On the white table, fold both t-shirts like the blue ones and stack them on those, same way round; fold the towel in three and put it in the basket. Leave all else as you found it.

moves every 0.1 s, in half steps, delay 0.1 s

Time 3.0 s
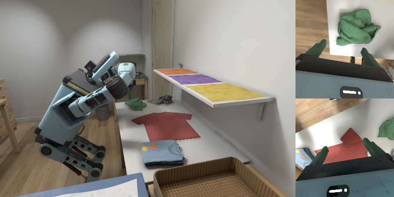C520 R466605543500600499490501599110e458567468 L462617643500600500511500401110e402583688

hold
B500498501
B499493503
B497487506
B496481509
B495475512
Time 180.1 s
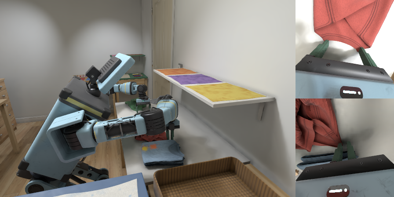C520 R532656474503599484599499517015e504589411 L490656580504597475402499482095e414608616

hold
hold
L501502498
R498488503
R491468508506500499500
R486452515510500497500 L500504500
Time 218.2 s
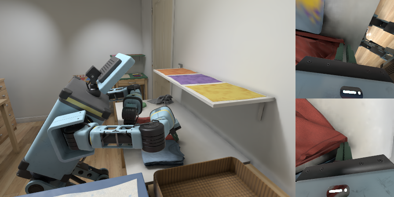C520 R542654477542589517589456511002e502595392 L472652467497599517401500483020e475592536

R500500500499500502500 L503446512496500499504
L507452518496500499500
L509464525496500499505
L509468535
L510470546497502500505e490484548
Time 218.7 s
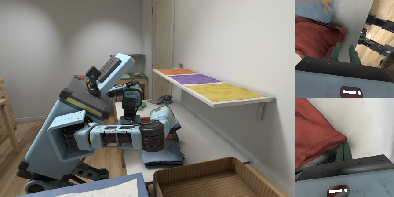C520 R542654477541590517589457511002e502595393 L474640472498599512401500484029e474587544

L513472555e487484563
L514472564497502500506
L516476571
L517480579497500500505
L516482581
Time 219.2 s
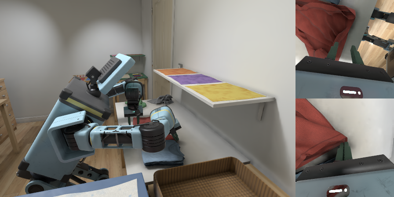C520 R542654477541590517589457511002e502595392 L478633489499599510401500485045e469585563

L516486581498502499506
L516490578498502499500e465502571
L514494577497502500507
L517498576497502500500
L517504576497502500506
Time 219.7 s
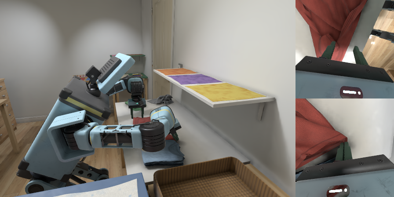C520 R542654477541590517589457511002e502595393 L482630511499600507401500487058e459587583

R500500500 L516506581
L515508582498500499507
L516510581497500498500e452516556
L514512579497502500506e449512549
L514514577497502500500
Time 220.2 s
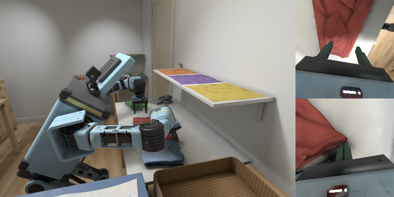C520 R542654477541590517589457511002e502595393 L486632534500600503401500488076e446592598

L513516571498500499506
L511518564498502499500
L510518559498502499505
L509520550
L507522541497500500500
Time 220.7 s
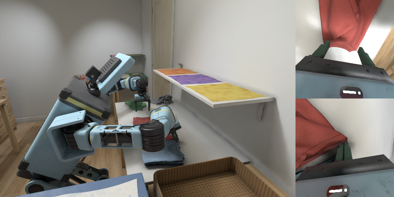C520 R542654477541590517589457511002e502595393 L489637552500600501401500489088e436598606

L504526531
L503532522
L502540517
L502546514500500500503
L501530508
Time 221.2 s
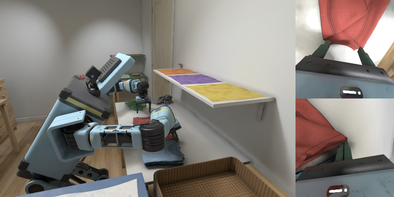C520 R542654477541590517589457511002e502595393 L490646559500600500401500490089e431603609

hold
L500500500
hold
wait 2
R499500507 L499506502500502500500
R499500514 L498512503500504500500
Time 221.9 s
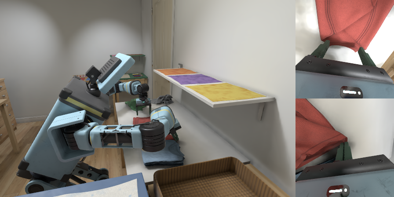C520 R542654477541590516589457511002e502595393 L490649560500600500401500490091e431603609

R498500519 L498516506500504500500e496502502
R497500520 L498518506500504500503e496502502
R497500523 L499518504e496502502
R498500522 L498518506500504500500
R498500519 L498516506
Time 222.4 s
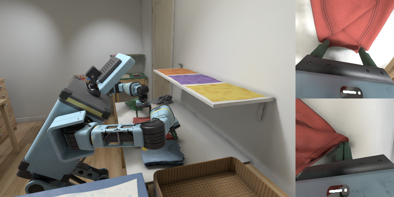C520 R542654482541590516589457511002e503595398 L490653562500600500400500493094e429604610

R498500516 L499514504500502500500
L499508502
R499500504
hold
R500500500 L500500500
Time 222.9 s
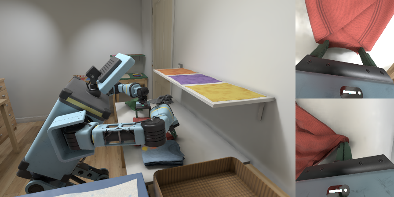C520 R541654485541590516589457511002e504595401 L490656562500600500400500495094e429605610

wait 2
L500502500
hold
L500504500
L500504500
L500504500
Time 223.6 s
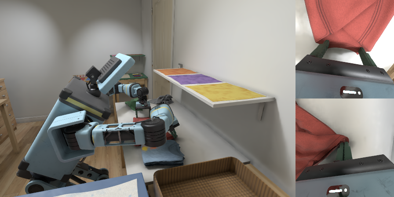C520 R541654485541590516589457511002e504595400 L490657563500600500400500495094e429606610

L500504500
L500504500
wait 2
L499504504
L500504510
L498504516500498500500
L497504520
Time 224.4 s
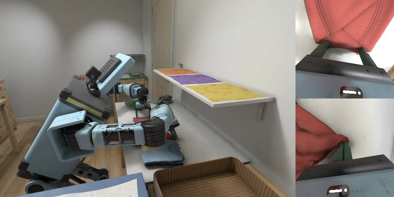C520 R541654485541590517589457511002e504595400 L490657564500600500400500495094e428606611

L497504520500496500500
L498504522
L497504523500498500500
L496504525500496500500
L496504525
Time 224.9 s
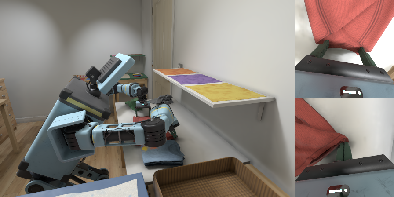C520 R541654485541590517589457511002e504595400 L489657569500600500400500492094e424606613

L496504525500496500500
L498504526
L498504526500496500500
L496504525
L496504525
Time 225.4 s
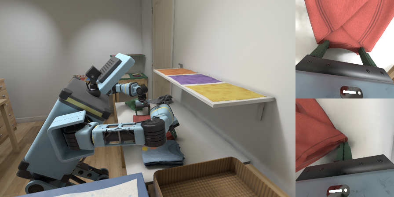C520 R541654485541590517589457511002e504595400 L488657576500600499401500489094e420606614

L497504523502496501500
L497504520
L497504520501498498500
L497504520501498498500
L498504516500498500500
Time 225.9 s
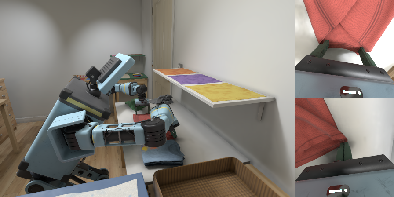C520 R541654485541590517589457511002e504595400 L487657581501600500401501487094e417606615

hold
hold
hold
hold
L500480500502498501497
L498456496502498501504
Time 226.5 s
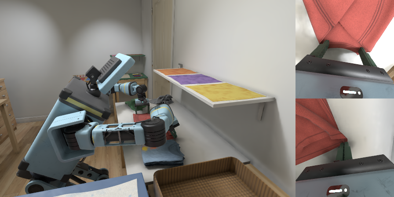C520 R541654485541590517589457511002e504595400 L487656582500600500401500486094e417606615

L499448492
L498452486500498500494
L497456475
L497458465502500501494
L496458449e525480491
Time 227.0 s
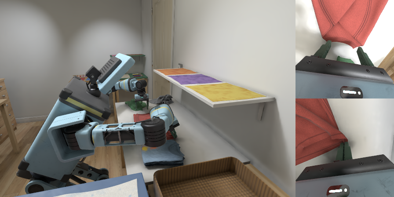C520 R541654485541590516589457511002e504595400 L486643578500600500401500484076e420602614

L495460438500500500494e530478488
L495464428e539478482
L496466421500498500494
L495472418
L494480417500500500494
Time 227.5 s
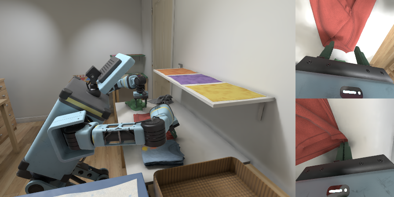C520 R541654485541590516589457511002e504595400 L485633558500600501401500484064e432596608

L492490418
L494496422500500500495
L494500422501500498500e547484466
L493500421501500498495e548482461
L493502421501500498500e550486455
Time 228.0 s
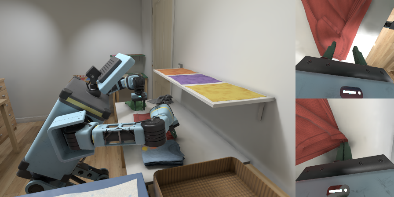C520 R541654485541590516589457511002e504595401 L484631536501600502401501484048e446592599

L493504421501500498495e551490451
L493504421501500498500e548488448
L494504422501500498495
L494504422501500498500
L495504425502498497496
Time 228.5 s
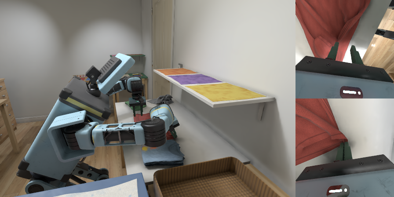C520 R541654485541590516589457511002e504595400 L482632514502600504401503484038e459589583

L495504428
L495506431501500498496
L496506434e529490436
L497508439501500498500e523486442
L497514442
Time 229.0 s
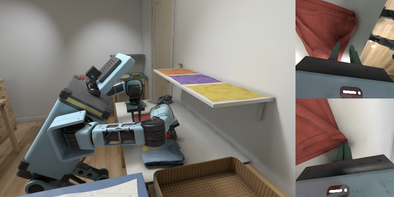C520 R541654485541590516589457511002e504595401 L480633495504600506402505483030e468586566

L496522446500500500496
L498528450
L499528456
L500518474
hold
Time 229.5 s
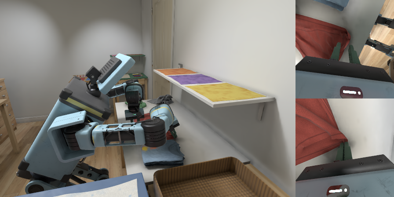C520 R541654485541590516589457511002e504595400 L480639481504600507402505483026e472589554

hold
hold
hold
L503508500
L506518502502500504500
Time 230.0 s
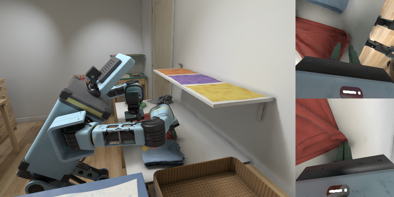C520 R541654485541590517589457511002e504595400 L480640481504600507402505483026e472589555

L509524502
L510526500502500504497
L509526502502500504500
L510526503502500504500
L510522503502500504500
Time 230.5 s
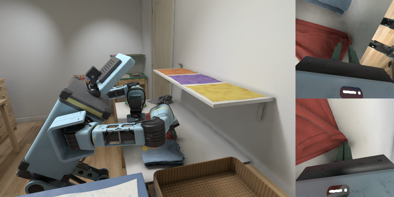C520 R541654485541590516589457511002e504595400 L482647481500600509401502483023e473594554

L509520502503500502500
hold
hold
L500500500
hold
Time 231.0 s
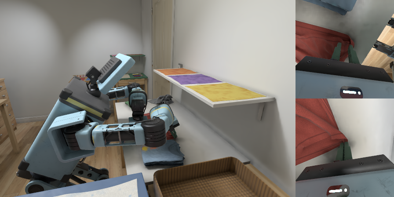C520 R541654485541590517589457511002e504595400 L484650482499599510401500483023e474595553

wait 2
L500504500
L500510500
L498512499
L497510500
L499510502
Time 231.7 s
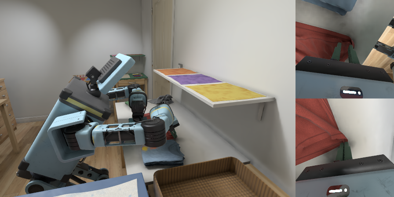C520 R541654485541590517589457511002e504595400 L483652482499599510401500483023e474597553

L499512502
L500512500500500503500
L500510500
L497510500
L497510500500502500497
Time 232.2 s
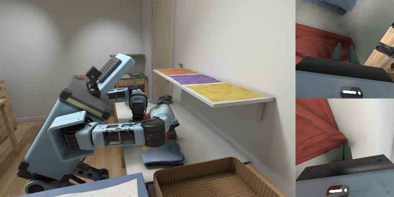C520 R541654485541590517589457511002e504595400 L483655482497599510401499483023e474599553

L500506500
hold
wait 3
L500500500500500500497
hold
hold
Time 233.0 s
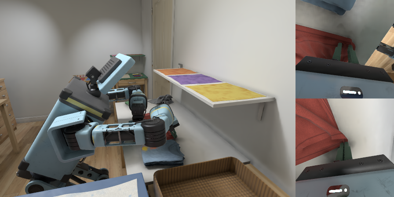C520 R541654485541590517589457511002e504595400 L483656482498599510401499484017e474599553

hold
L500502500500500500496
hold
L500500500
hold
L500500500500500500497
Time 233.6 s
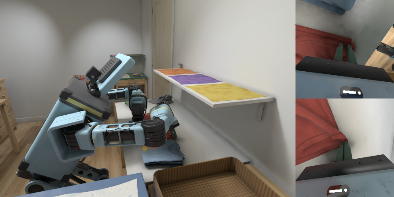C520 R541654485541590517589457511002e504595400 L483656482498599510401499484013e474599553

L500500500500500500497e500494497
L500500500500500500497e500494497
Le500498500
L500502500500500500506
hold
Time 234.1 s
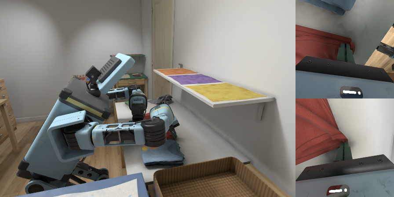C520 R541654485541590516589457511002e504595400 L483656482498599510401499484003e474598553

hold
hold
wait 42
L500500500500500500495
L500500500500500500495
hold
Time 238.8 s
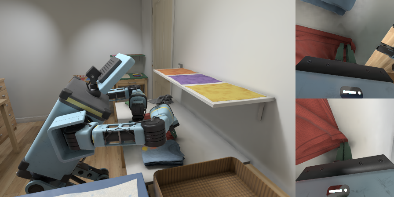C520 R541654485541590516589457511002e504595400 L483656482498599510401499484002e474598553

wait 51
R500500500503502500500
R500496500 L498496499
R500494500504500501500 L497490500
R500492500506500502500 L496488499502498501500
R500494500506500502500 L497490498
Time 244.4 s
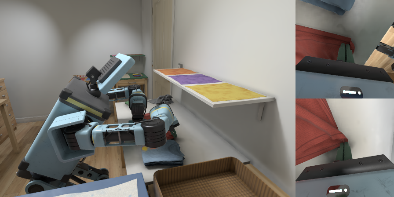C520 R541653485541589519590457509002e504595399 L483655482498599511401499484002e474597553

R500494500 L497490498
R500494500503500502500 L496488499
R500492500506500502500 L496488499502500501500
R500492500506500502500 L496490499
R500492500506500502500 L495492496
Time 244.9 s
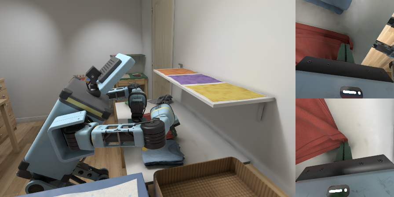C520 R541651485539589523590458508002e503595397 L482652481497599512401499483002e474596552

R502492501506500502500 L494490498502500501500
R500494500506500502500 L494490498
R500494500506500502500 L494490498
R500492500506500502500 L494492498500500503500
R499492502506500502500 L494492498
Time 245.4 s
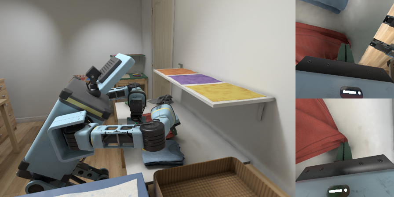C520 R541649485537588528591460506002e503596394 L480649481496599512401498483002e474595551

R499494502506500502500 L492492497502498501500
R500494500506500502500 L491492495502498501500
R501494498508500503500 L491494495500500503500
R502494501508500503500 L490494497502500504500
R500494503509500502500e498496493 L490494497502500504500
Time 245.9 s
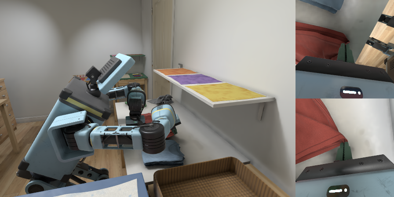C520 R541648485535587533592462503002e502597392 L478647480493599513402496482002e474594549

R500494500509500502500 L490496497502500504500
R500494500506500502500 L490496497
R500496500506500502500 L491496495500498503500
R499494502506500502500 L490496497502498504500
R500496500506498502500 L490496497
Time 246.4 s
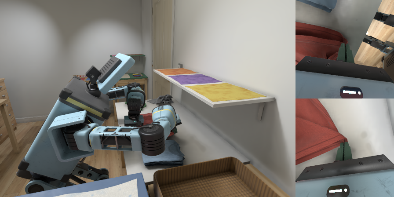C520 R541646486534586539593463501002e502597389 L475646479490598515402493481002e474593548

R500496500506498502500 L491496495500500503500
R500496500506500502500 L488496496500500503500
R500496500506500502500 L488498496502500504500
R500496500506500502500 L488498496
R502496501506500502500 L490498497500500503500
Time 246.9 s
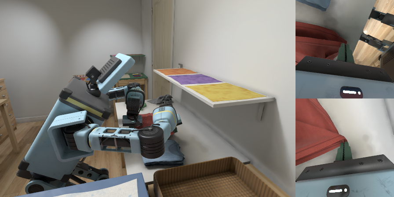C520 R541645486531584544594465500002e501598387 L472645478487598516402490481002e475593546

R500498503506500502500 L490498497500498503500
R500498500506500502500 L490498497502498504500
R500498500506500502500 L488498496
R500498500505500504500 L488500496502500501500
R500498500503500502500 L488500496500500503500
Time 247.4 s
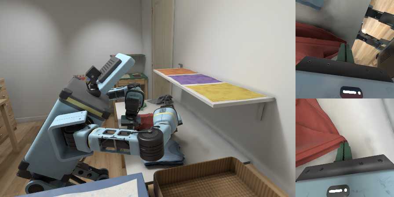C520 R541644486529582549594467499002e501599385 L469644477485597517403489480002e475593545

R502498501504500501500 L488500496502500504500
R502498501506500502500 L488500496e499490494
R502498501506500502500 L488500496500500503500e499492494
Le500500500
hold
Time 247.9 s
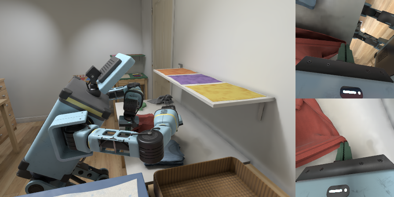C520 R541644486527581553595469498002e500600384 L466644476483597518403487480002e475592543

R501500498
hold
hold
hold
hold
R501508498499500502500 L500508497
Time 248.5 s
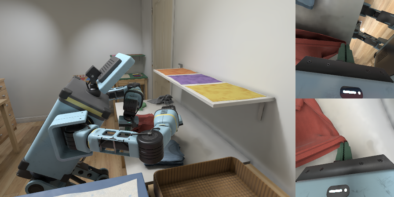C520 R541644486527581552595469498002e500600384 L466644476483597518403486480002e475592544

R501518493498498506500 L499518494498500499500
R502526491497496508500 L501524493
R502526491497496508500 L502524491498500499500
R499526492495496509500 L502526491497500498500
R500526490495496509500 L501526493497500498500
